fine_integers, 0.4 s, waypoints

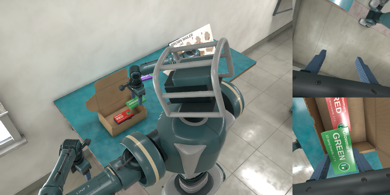R 504 -106 128, -1 0 -100, 100 -1 -1, 55. L 295 361 129, -1 0 -100, -97 -25 1, 72. Base. Camera -276 452 1128, 54 -44 -71, -63 -78 0
50389,-10608,12800,-22266,-22104,165,5509,29528,36123,12890,24756,-19257,-128,7208,0,0,0

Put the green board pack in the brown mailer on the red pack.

51703,-4142,11008,-22263,-22108,164,4728,29487,36077,12892,24775,-19225,-219,7208,4,5,1
